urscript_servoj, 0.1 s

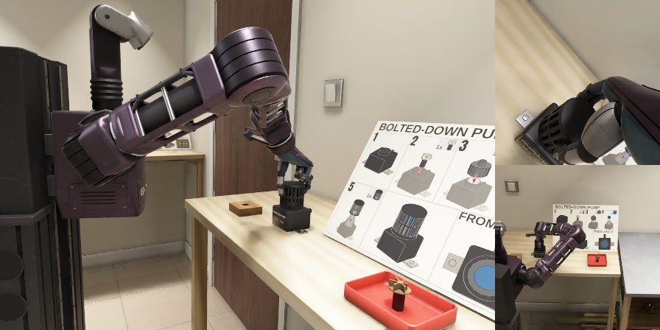R joints 123 32 -116 118 77 -53 68, 474 -16 943, -1 0 -100, 90 43 -1, 55, tips 12 5 104, 20 73 105, 5 73 105, -9 36 47, -18 35 43. Torso joints 541. Base. Camera 223 -784 1128, 17 97 -16, 98 -17 3
servoj([2.1474, 0.5663, -2.0159, 2.0678, 1.3380, -0.9226, 1.1791])
rq_move(80)
set_thumb([0.012, 0.005, 0.104])
set_index([0.020, 0.073, 0.105])
set_middle([0.005, 0.073, 0.105])
set_ring([-0.009, 0.036, 0.047])
set_little([-0.018, 0.035, 0.043])
set_torso([0.541])
set_base([0.000, 0.000, 0.0000])

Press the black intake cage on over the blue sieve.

servoj([2.1476, 0.5647, -2.0158, 2.0662, 1.3412, -0.9233, 1.1772])
rq_move(8)
set_thumb([0.012, -0.010, 0.103])
set_index([0.019, 0.088, 0.105])
set_middle([0.005, 0.089, 0.105])
set_ring([-0.009, 0.036, 0.048])
set_little([-0.018, 0.034, 0.046])
set_base([0.000, 0.000, 0.0001])
